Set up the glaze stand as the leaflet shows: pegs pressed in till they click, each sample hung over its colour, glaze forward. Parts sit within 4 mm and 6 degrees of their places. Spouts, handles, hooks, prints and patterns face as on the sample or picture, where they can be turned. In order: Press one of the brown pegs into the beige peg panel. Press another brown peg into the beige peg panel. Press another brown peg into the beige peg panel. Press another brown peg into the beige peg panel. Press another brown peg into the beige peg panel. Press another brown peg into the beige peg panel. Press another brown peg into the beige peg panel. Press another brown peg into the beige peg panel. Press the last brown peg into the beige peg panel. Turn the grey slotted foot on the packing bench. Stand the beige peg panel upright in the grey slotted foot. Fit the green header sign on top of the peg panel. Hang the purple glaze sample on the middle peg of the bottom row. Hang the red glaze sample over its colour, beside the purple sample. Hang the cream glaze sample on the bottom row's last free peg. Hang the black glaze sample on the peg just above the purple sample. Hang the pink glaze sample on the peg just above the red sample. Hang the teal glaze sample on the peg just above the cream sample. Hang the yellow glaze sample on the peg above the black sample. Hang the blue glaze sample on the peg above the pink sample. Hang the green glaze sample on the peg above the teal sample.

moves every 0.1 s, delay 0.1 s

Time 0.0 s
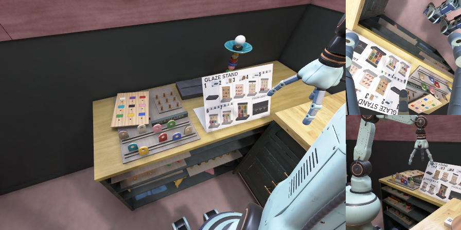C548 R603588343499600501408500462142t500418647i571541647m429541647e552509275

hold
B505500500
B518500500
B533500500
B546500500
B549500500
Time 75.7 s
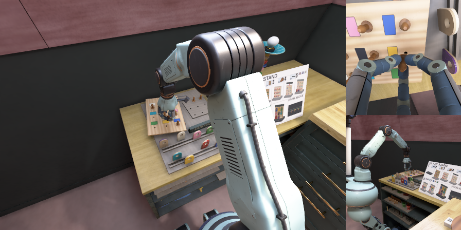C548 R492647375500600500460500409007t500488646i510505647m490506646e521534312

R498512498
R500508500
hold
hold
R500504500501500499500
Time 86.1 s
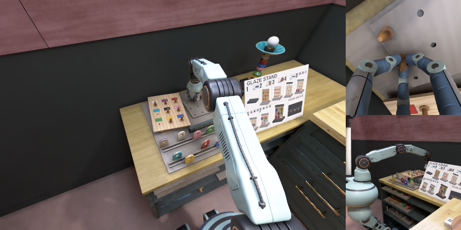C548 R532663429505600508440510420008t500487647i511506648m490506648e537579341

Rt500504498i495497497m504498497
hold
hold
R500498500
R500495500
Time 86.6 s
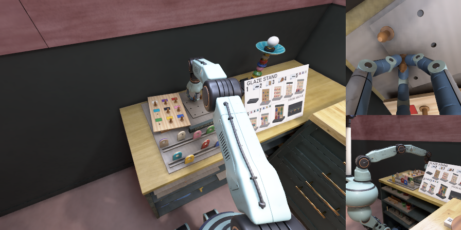C548 R532663429506600508440510420008t500488646i510506647m490506646e537579341

R500491499
R499488499
R499483500
R497479500
R485475497500498500500
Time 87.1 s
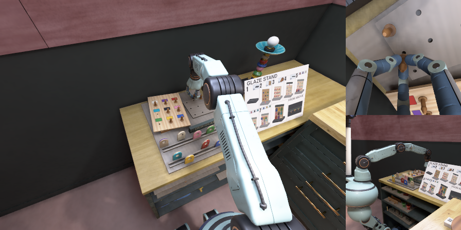C548 R531656429505600508440510420008t500488646i510506647m490506646e537575340

R471473492501495501500i495496497m505497497
R457476484500493502500
R450481477497494502500
R448490469494496502500m505497498
R450499464492498502500t500504498
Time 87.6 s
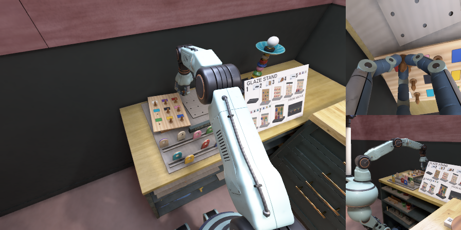C548 R511644421502600507448507415007t500488647i510505647m490506646e530564335

R450503461491499502500i494496497m506497498
R450504461493498501500t500505498m506497497
R451504465497495501500
R457503471501493501500
R468506479502493501500
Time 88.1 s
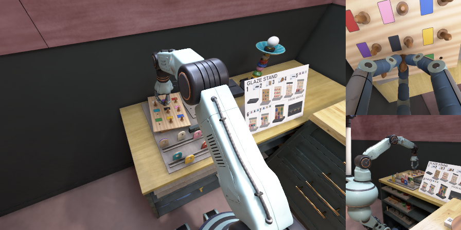C548 R485646400500600497453498412007t500488647i510505647m490506647e517556328

R479509486502495501500
R489512493
R497511498
R500508500
hold
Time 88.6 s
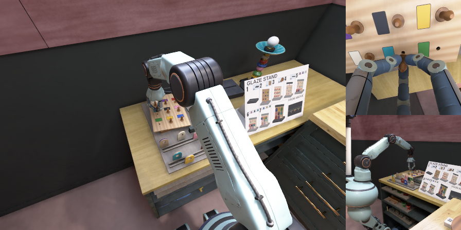C548 R477651395500600499458499409007t500488647i510505647m490506647e512554324

hold
hold
R501504501501500500500
R502509501
R501510501501500499500
R499508500501500499500
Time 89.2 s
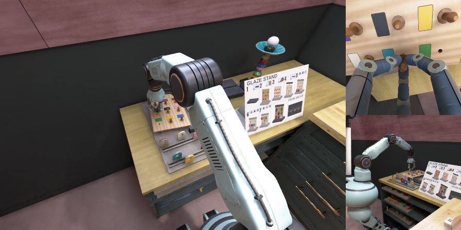C548 R477653395500600500458500409007t500488647i510505647m490506647e512555325

R497506499
R497504499
R497504500
R497504500
R499503501
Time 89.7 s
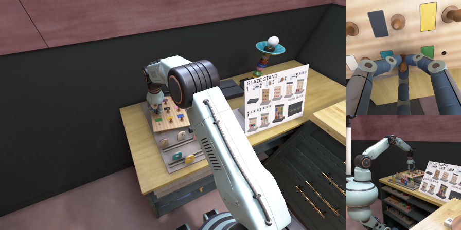C548 R476656395501600501458501409007t500488647i510505647m490506647e511556325

hold
R501501500
R502502498
R502503498
R500504499499500500500
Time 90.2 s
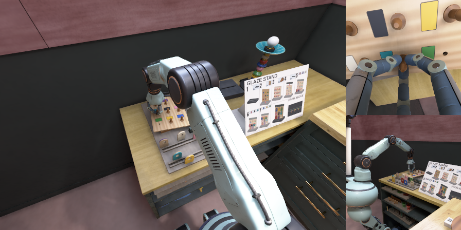C548 R476657395500600501458501409007t500488647i510505647m490506646e511557325

R499505500
R500506500498500501500
R500507500
R500508500
R500510500
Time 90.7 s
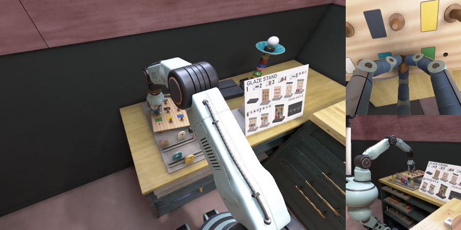C548 R476658395499600499458499409007t500489646i510505647m490506646e511558326

R500511500
R500512500
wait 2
R500508500t500502499i497498499m503498499
R500505500t500500501i499500500m501500500
R500503500t500498500i502501500m498501500
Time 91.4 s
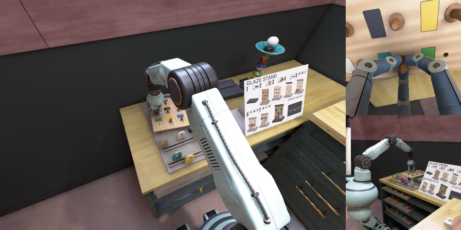C548 R476659396499600500458499409007t500489646i510505646m490506646e511558327

R500501500t500496500i504502500m496502500
R500500500t500490499i509505500m491505500
Ri509505501m491505501
R500498501t500494500i506504501m495503501
R500498500
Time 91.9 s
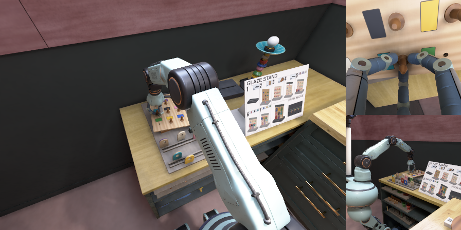C548 R476659395499600499458499409023t500480646i517509646m483510646e511558326

R500496500
R500492500
R500486500
R500482500
R500478500
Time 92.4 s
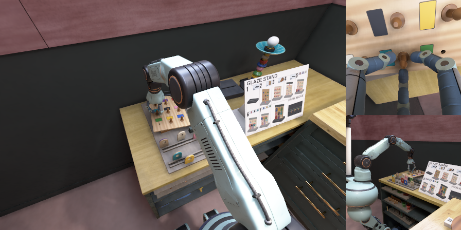C548 R476655395499600499458499409028t500478646i519511647m481511647e512556325

R501476501
R507480506500501499500
R514486514501502499500
R526494526501504499500
R538501534502505499500
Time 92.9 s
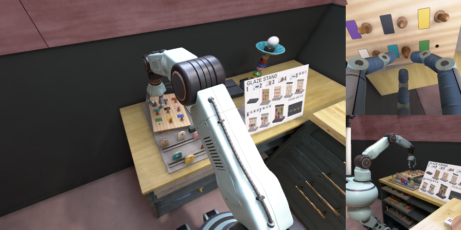C548 R479644398500600500457500410028t500478646i519511647m481511647e514553324

R545505537502506499500
R547504535502506499500
R549505533502506499500
R551505531503506499500
R554505528503507499500
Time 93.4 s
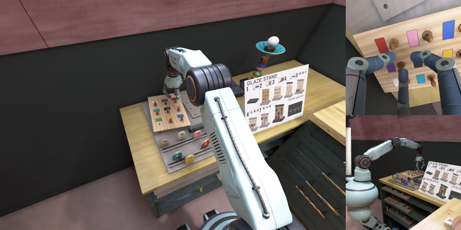C548 R502645417502600503448503415028t500478646i519511647m481511647e524564334

R554505524502506498500
R554505521502506498500
R553505518502506498500
R548505514502505498500
R539507510502504499500
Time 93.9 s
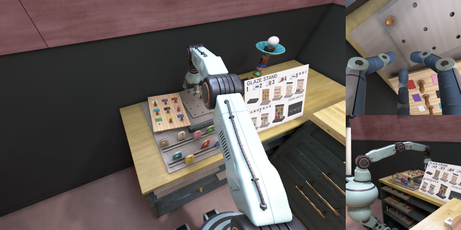C548 R531648430505600506438508422028t500478646i519511647m481511647e538576340

R523511506501503499500
R511515503
R502510502
R500504501
hold
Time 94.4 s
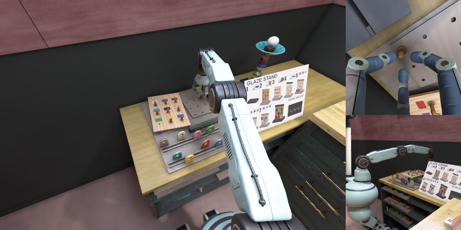C548 R543653433506600507435510425028t500478646i519511647m481511647e543583342

hold
hold
hold
R500506502
R501512503
R501516503
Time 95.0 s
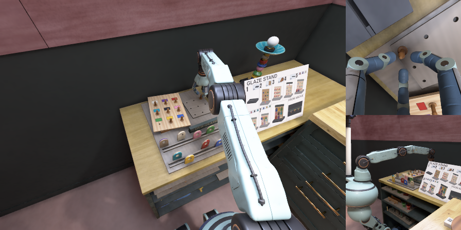C548 R543655434507600507435510425028t500478646i519511647m481511647e543585343

R501515502
R501513501
R501510501
R500508501
R500504501
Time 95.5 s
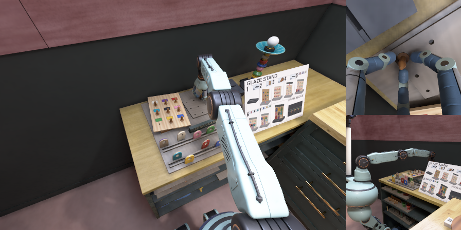C548 R543662434506600507435510425028t500478646i519511647m481511647e544592343

hold
R500500500
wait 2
Rt500504500i495497500m505497500
hold
Rt500505500i495497500m505497500
Rt500505500i495497499m505497499
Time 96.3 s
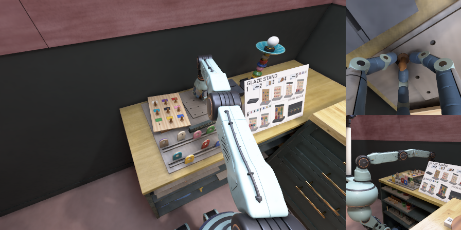C548 R543663435506600507435510425022t500480646i516509647m484509647e544594343

Ri495497500m505497500
Rt500504500i495497500m505497500
Rt500504500i496498500m504497500
Rt500505500i495497500m505497500
Rt500502499i496498498m504498498
